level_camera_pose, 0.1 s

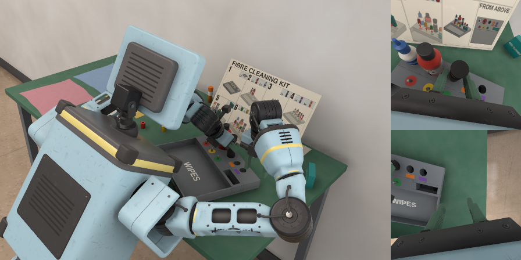R 232 769 937, 1 100 0, 77 0 -64, 52. L 175 834 1145, 52 76 38, 59 0 -81, 36. Base. Camera 920, 3 56 83, 100 -6 0
R558692484501600500577500436052 L544708536552576538559500419036 B500500500

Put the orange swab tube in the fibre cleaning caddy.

L538701533552576538559500419039
